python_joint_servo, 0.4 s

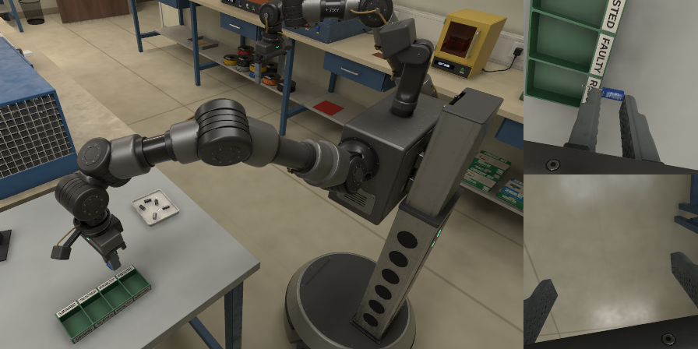R joints 150 -16 -143 69 -29 76 -169, 527 23 1080, 0 0 -100, 0 100 0, 110. L joints -22 129 -32 66 -45 59 0, 332 777 908, 1 -6 -100, 100 5 0, 19. Torso joints 546. Base. Camera -243 949 1585, 50 -60 -62, -74 -67 5
right.servo_j([2.610, -0.271, -2.496, 1.212, -0.505, 1.319, -2.950])
right.gripper.move(0.110)
left.servo_j([-0.389, 2.251, -0.560, 1.152, -0.780, 1.022, -0.008])
left.gripper.move(0.019)
torso.move(0.546)
base.move(0.000, 0.000, 0.000)

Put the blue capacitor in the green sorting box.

right.servo_j([2.610, -0.270, -2.496, 1.214, -0.505, 1.318, -2.950])
left.servo_j([-0.437, 2.179, -0.714, 0.942, -0.681, 1.107, -0.168])
left.gripper.move(0.016)
